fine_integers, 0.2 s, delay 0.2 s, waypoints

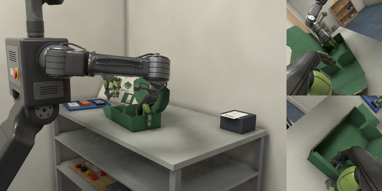R 466 -95 29, -2 -24 -97, -8 97 -24, 30, tips 16 24 124, 23 70 125, 7 67 124, -10 42 59, -22 41 53. L 473 244 101, -1 -30 -95, 4 95 -30, 79, tips 15 -1 125, 24 -94 126, 6 -95 126, -10 -40 66, -21 -39 59. Base. Camera -295 -1203 442, 55 81 -20, 83 -56 0
46629,-9475,2878,1194,-30872,3790,2960,1644,2376,12444,2341,7018,12510,682,6656,12433,-1031,4224,5887,-2217,4051,5338,47325,24382,10112,-631,-31016,4827,7887,1536,-94,12528,2356,-9414,12622,605,-9548,12559,-993,-3990,6580,-2117,-3912,5947,0,0,0

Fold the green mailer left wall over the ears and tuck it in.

46172,-8872,3856,-211,-31209,2348,3955,1493,1760,12447,2344,7543,12514,680,7588,12493,-1024,4210,6290,-2176,3945,5817,47549,25127,9208,-655,-31022,4833,7007,1531,-357,12471,2366,-8864,12542,603,-8844,12551,-996,-3997,6633,-2093,-3917,6035,6,-41,4
